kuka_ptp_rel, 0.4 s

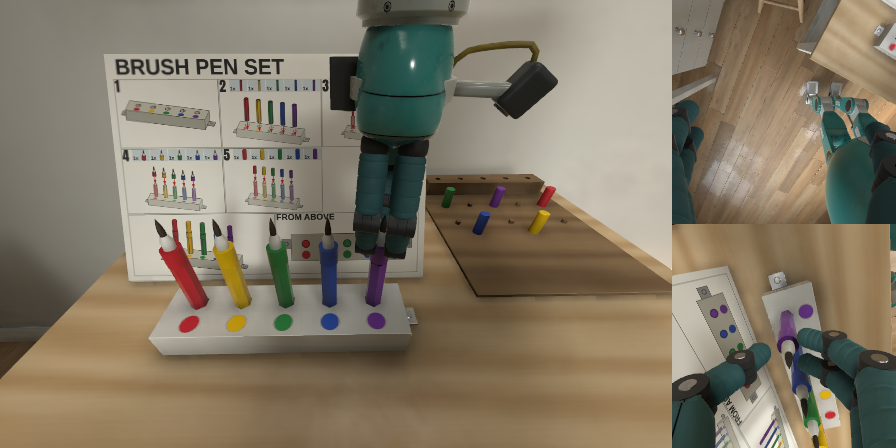R joints 72 58 -65 127 82 -91 -61, 336 -148 139, -1 0 -100, -81 59 0, 20, tips 0 -19 145, 12 18 146, -12 18 147. L joints 5 129 23 107 -47 94 -60, 313 358 418, 0 -1 -100, 1 -100 1, 126, tips 0 75 145, 12 -74 147, -12 -74 147. Torso joints 486. Base. Head -24 37. Camera 188 -36 278, 73 -33 -60, -41 -91 0

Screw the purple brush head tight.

R: PTP_REL {A1 1.51, A2 0.06, A3 -1.68, A4 -0.20, A5 0.51, A6 1.02, A7 -46.37}
R: GRIP(20.7)
